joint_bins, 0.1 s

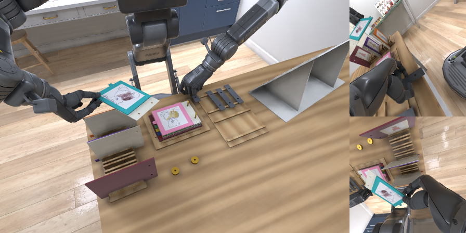R joints 83 47 -82 62 -66 103 -113, 468 -269 190, -62 71 -35, 23 -26 -94, 0, tips 17 41 124, 25 55 127, 7 54 125, -10 43 56, -21 38 54. L joints 85 39 -119 108 88 -25 -21, 363 63 10, 0 0 -100, -10 100 0, 10, tips 18 -29 107, 18 -63 108, 6 -45 64, -10 -41 58, -21 -41 52. Torso joints 324. Base. Camera 870 -165 556, -59 18 -79, 30 96 0

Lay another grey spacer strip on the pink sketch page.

128 128 128 128 128 128 128 0 128 128 128 128 128 128 128 128 128 128 128 128 128 128 128 129 131 129 128 133 127 122 0 128 128 128 128 128 128 128 128 128 128 128 128 128 128 128 128 128 128 128
